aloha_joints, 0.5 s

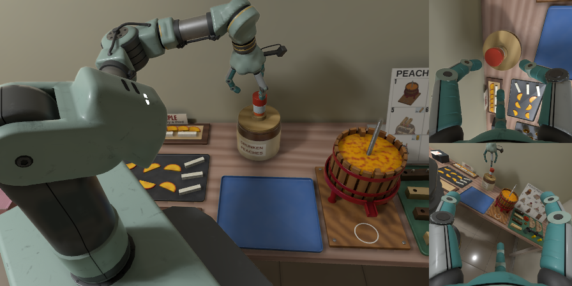R joints 6 62 45 125 -84 97 -132, 340 -318 1214, 47 82 -33, 85 -52 -11, 142, tips 0 -82 147, 71 41 147, -71 41 147. L joints 98 54 -87 91 -132 109 -98, 576 371 1058, 26 7 -96, -16 -98 -11, 74, tips 0 45 146, 39 -23 146, -39 -22 146. Torso joints 384. Base. Camera 38 -217 1606, 39 60 -70, 79 -60 -7
[1.704, 0.949, -1.518, 1.587, -2.309, 1.895, -1.719, 0.52, 0.000, 0.045, 0.146, 0.039, -0.023, 0.146, -0.039, -0.022, 0.146, 0.097, 1.091, 0.790, 2.182, -1.471, 1.692, -2.298, 1.00, 0.000, -0.082, 0.147, 0.071, 0.041, 0.147, -0.071, 0.041, 0.147, 0.384, 0.000, 0.000, 0.000]

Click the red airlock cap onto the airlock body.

[1.670, 1.158, -1.496, 2.210, -2.655, 1.840, -1.281, 0.53, 0.000, 0.045, 0.146, 0.039, -0.022, 0.146, -0.039, -0.022, 0.146, 0.098, 1.092, 0.786, 2.181, -1.472, 1.690, -2.298, 1.00, 0.000, -0.082, 0.147, 0.071, 0.041, 0.147, -0.071, 0.041, 0.147, 0.384, 0.000, 0.000, 0.000]
